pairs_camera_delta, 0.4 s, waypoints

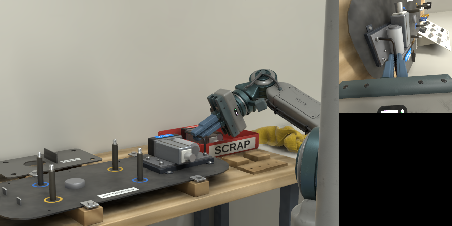R 68 51 1337, -78 54 -33, -41 -83 -38, 4. Camera 1192, 0 -98 -19

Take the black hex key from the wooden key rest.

position x=+5 y=+0 z=+2 grip=-4
